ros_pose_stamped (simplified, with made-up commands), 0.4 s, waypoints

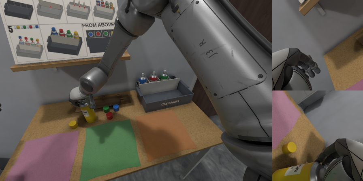R 610 131 130, 43 -10 -90, 23 97 0, 48, tips 13 19 134, 26 85 136, 6 82 135, -12 78 131. L 488 398 249, -3 14 -99, -99 -15 1, 69, tips 12 -8 134, 25 -93 135, 6 -93 135, -11 -94 131. Base. Head -15 38. Camera 138 -20 547, 76 -21 -62, -26 -97 0
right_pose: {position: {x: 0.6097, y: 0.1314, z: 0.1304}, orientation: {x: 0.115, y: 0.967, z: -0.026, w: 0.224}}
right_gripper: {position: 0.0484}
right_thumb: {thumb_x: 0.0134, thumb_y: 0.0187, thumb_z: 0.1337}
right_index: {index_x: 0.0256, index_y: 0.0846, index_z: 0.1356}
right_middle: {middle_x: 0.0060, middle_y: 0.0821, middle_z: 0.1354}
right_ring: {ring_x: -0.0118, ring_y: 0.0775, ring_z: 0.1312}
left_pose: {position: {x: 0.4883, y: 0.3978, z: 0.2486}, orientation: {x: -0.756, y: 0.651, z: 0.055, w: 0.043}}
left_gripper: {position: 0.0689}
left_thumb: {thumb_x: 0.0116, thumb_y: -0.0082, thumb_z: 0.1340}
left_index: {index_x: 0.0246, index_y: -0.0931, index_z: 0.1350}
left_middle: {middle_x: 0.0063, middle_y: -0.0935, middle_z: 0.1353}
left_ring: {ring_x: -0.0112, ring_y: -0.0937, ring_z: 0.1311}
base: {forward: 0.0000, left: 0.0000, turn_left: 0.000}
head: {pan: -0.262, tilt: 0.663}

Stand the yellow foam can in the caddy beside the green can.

right_pose: {position: {x: 0.6086, y: 0.1313, z: 0.1383}, orientation: {x: 0.115, y: 0.967, z: -0.026, w: 0.224}}
right_gripper: {position: 0.0338}
right_thumb: {thumb_x: 0.0169, thumb_y: 0.0555, thumb_z: 0.1227}
right_index: {index_x: 0.0233, index_y: 0.0588, index_z: 0.1296}
right_middle: {middle_x: 0.0058, middle_y: 0.0692, middle_z: 0.1322}
right_ring: {ring_x: -0.0118, ring_y: 0.0756, ring_z: 0.1312}
left_pose: {position: {x: 0.4884, y: 0.3982, z: 0.2483}, orientation: {x: -0.753, y: 0.654, z: 0.052, w: 0.042}}
left_gripper: {position: 0.0692}
left_thumb: {thumb_x: 0.0119, thumb_y: -0.0077, thumb_z: 0.1340}
left_index: {index_x: 0.0246, index_y: -0.0930, index_z: 0.1350}
left_middle: {middle_x: 0.0063, middle_y: -0.0930, middle_z: 0.1354}
left_ring: {ring_x: -0.0111, ring_y: -0.0926, ring_z: 0.1311}
base: {forward: 0.0000, left: 0.0002, turn_left: 0.000}
